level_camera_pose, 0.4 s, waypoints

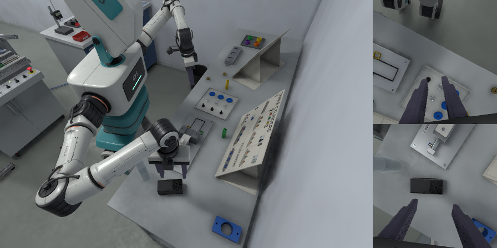R -75 678 314, 0 100 0, 100 0 -6, 71. L 1 689 870, 9 100 1, -14 0 99, 29. Base. Camera 872, -3 77 63, 100 4 0
R481670329500600500600500494071 L500672467509600501486500599029 B500500500

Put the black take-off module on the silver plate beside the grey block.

R478682330500600500571500430071 L503670473504600505424500565029
